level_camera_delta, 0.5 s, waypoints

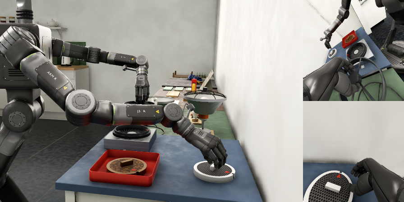R 231 386 946, 37 91 16, 76 -20 -62, 28, tips 15 25 125, 21 69 126, 4 68 125, -12 69 121, -28 71 109. L -64 293 1554, 0 100 0, -1 0 100, 34, tips 15 -22 124, 21 -70 125, 4 -72 125, -13 -65 121, -28 -67 109. Base. Camera 461, 0 19 98, 100 -2 0

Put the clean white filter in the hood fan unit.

R511504556500500501501t500500500r500501500l500500500 L500500501500500500485t501481495i499511497m500509497r500499500l500500500 B500500500
